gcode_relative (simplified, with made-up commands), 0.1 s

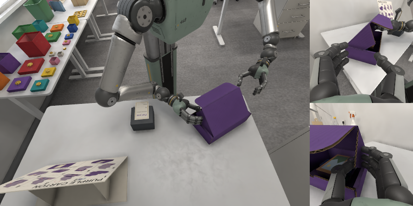R 400 -195 910, 99 14 -1, 14 -99 8, 0, tips 0 -11 145, 23 8 146, 0 7 148, -23 5 147. L 443 112 924, 17 -96 -20, -98 -16 -8, 64, tips 0 41 145, 23 -40 147, 0 -40 147, -23 -40 147. Base. Camera 591 -530 1566, -51 29 -81, 63 77 -11

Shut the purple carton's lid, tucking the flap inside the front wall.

T1 M100 (middle) 0.0 -1.0 -0.6
T1 M100 (ring) 0.0 -1.1 -1.0
T2 G91 G1 X0.5 Y-3.7 Z9.7 A2.3 B-0.1 C-1.9 S64.5
